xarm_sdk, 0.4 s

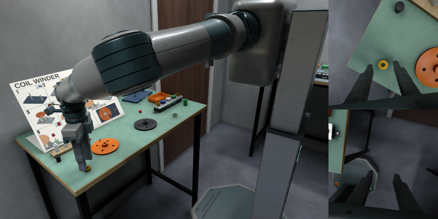R 391 -287 181, 0 0 -100, 1 -100 0, 48. L 401 623 36, 0 0 -100, 60 -80 0, 48. Base. Camera -195 936 514, 55 -71 -43, -80 -60 -3
right.set_servo_cartesian([390.8, -287.4, 181.1, -179.9, -0.2, 0.7])
right.set_gripper_position(320)
left.set_servo_cartesian([401.2, 623.3, 36.0, 180.0, -0.3, 37.0])
left.set_gripper_position(319)
base.move(0.0, 0.0, 0.0)

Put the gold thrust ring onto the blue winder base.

right.set_servo_cartesian([390.9, -287.3, 181.0, -179.8, -0.2, 0.7])
left.set_servo_cartesian([401.4, 624.6, 12.7, 179.6, 0.1, 36.5])
